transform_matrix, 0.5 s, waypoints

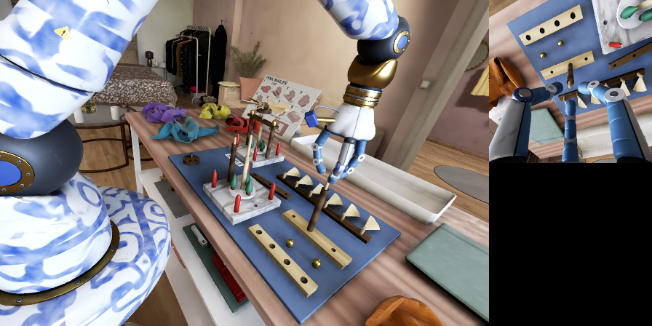R 542 -105 193, 0 0 -100, 76 65 0, 28, tips 0 -22 146, 19 11 146, -19 11 146. Base. Camera 129 -324 408, 54 70 -47, 82 -55 14
matrix: -0.649 0.760 0.000 0.542 0.760 0.649 0.004 -0.105 0.003 0.002 -1.000 0.193; gripper: 0.028; thumb: 0.000 -0.022 0.146; index: 0.019 0.011 0.146; middle: -0.019 0.011 0.146
base: 0.000 0.000 0.000

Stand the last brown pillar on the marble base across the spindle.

matrix: -0.649 0.761 0.001 0.541 0.761 0.649 0.003 -0.104 0.001 0.003 -1.000 0.120; index: 0.019 0.012 0.146
